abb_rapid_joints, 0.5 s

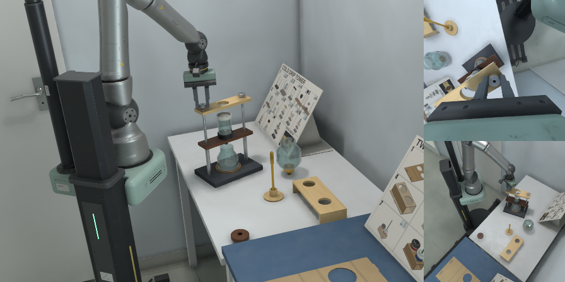R joints 23 1 -3 134 0 45 128, 333 -145 306, 0 0 -100, -43 90 0, 26. Torso joints 550. Base. Camera -1237 -926 954, 82 40 -41, 40 -91 -9
MoveAbsJ [23.2,1.3,-3.3,134.0,0.3,44.6,128.2], vmax, fine, tool0;
g_MoveTo 26.1;
Set_torso [549.8];
Set_base [0.0,0.0,0.0];

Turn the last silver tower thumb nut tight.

MoveAbsJ [22.4,1.3,-4.0,134.1,0.2,44.5,157.1], vmax, fine, tool0;
g_MoveTo 0.0;
Set_base [0.0,-0.1,0.0];
